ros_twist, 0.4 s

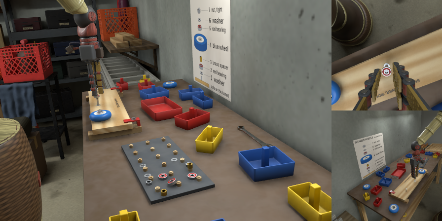R 455 246 103, 0 0 -100, 48 88 -1, 26. Base. Camera 274 -959 387, 35 88 -31, 92 -39 -7

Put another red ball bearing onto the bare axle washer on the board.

twist: {linear: {x: 0.000, y: 0.000, z: 0.000}, angular: {x: 0.00, y: 0.00, z: 0.00}}
gripper: {position: 0.013}
cmd_vel: {linear: {x: 0.000, y: 0.000}, angular: {z: 0.000}}
